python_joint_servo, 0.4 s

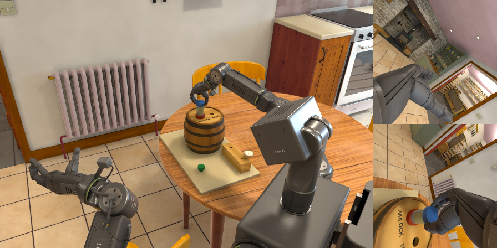R joints 96 55 -78 54 78 -65 -18, 653 -505 252, 6 -27 -96, 98 19 1, 35, tips 13 15 105, 20 62 105, 6 62 105, -9 36 47, -18 35 43. L joints 66 63 -35 132 19 -77 154, 538 264 474, 88 -47 11, -47 -88 3, 81, tips 13 10 103, 18 -89 104, 3 -89 105, -11 -90 102, -24 -88 86. Torso joints 617. Base. Camera -69 580 949, 50 -68 -53, -80 -59 0
right.servo_j([1.671, 0.967, -1.363, 0.935, 1.360, -1.138, -0.319])
right.gripper.move(0.035)
right.move_thumb(0.013, 0.015, 0.105)
right.move_index(0.020, 0.062, 0.105)
right.move_middle(0.006, 0.062, 0.105)
right.move_ring(-0.009, 0.036, 0.047)
right.move_little(-0.018, 0.035, 0.043)
left.servo_j([1.160, 1.105, -0.610, 2.307, 0.338, -1.348, 2.682])
left.gripper.move(0.081)
left.move_thumb(0.013, 0.010, 0.103)
left.move_index(0.018, -0.089, 0.104)
left.move_middle(0.003, -0.089, 0.105)
left.move_ring(-0.011, -0.090, 0.102)
left.move_little(-0.024, -0.088, 0.086)
torso.move(0.617)
base.move(0.000, 0.000, 0.000)

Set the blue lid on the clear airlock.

right.servo_j([1.665, 0.969, -1.363, 0.939, 1.360, -1.132, -0.317])
right.gripper.move(0.020)
right.move_thumb(0.015, 0.027, 0.103)
right.move_index(0.020, 0.057, 0.105)
right.move_middle(0.005, 0.055, 0.104)
right.move_ring(-0.008, 0.035, 0.047)
